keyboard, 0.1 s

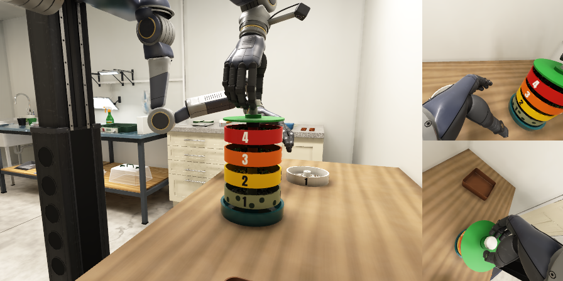R 95 5 572, 10 98 19, -45 22 -87, 38, tips 15 20 125, 21 74 126, 4 73 125, -12 74 122, -28 75 109. L 161 128 729, -27 71 -65, -92 0 38, 96, tips 15 12 123, 21 -106 124, 4 -106 125, -13 -107 122, -28 -104 102. Base. Camera 268, 0 16 99, 100 1 0

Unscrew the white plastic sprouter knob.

-
